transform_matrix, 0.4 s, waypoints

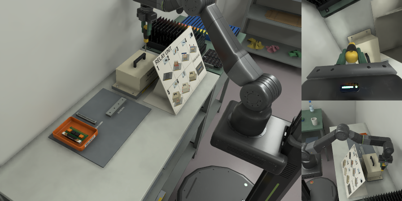R 729 -262 222, -1 0 -100, -96 28 1, 31. Base. Camera 74 901 934, 34 -66 -68, -87 -50 5
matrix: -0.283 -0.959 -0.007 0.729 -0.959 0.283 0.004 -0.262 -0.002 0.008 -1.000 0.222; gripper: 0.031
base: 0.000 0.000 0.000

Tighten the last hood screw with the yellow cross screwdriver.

matrix: -0.133 -0.991 -0.008 0.729 -0.991 0.133 0.004 -0.252 -0.003 0.009 -1.000 0.295; gripper: 0.022
